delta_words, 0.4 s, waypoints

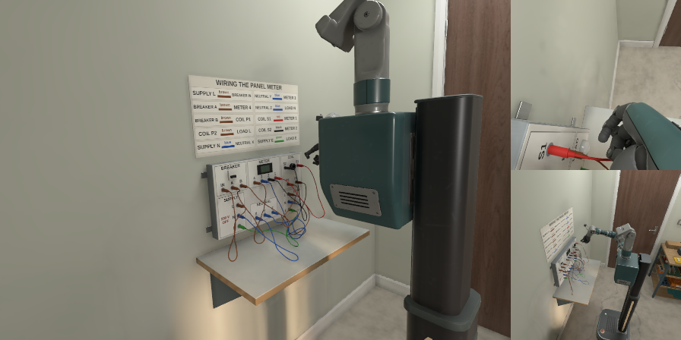R 248 163 1233, -73 65 20, 65 58 49, 22, tips 17 21 107, 17 73 108, 6 44 74, -10 40 67, -21 40 58. Base. Camera 474, -1 15 99, 100 6 0

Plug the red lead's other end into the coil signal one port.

R right 46 up 22 near 56 tipaway 0 close 1t500500500i500500500m500500500r500500499l500499501 B500500500
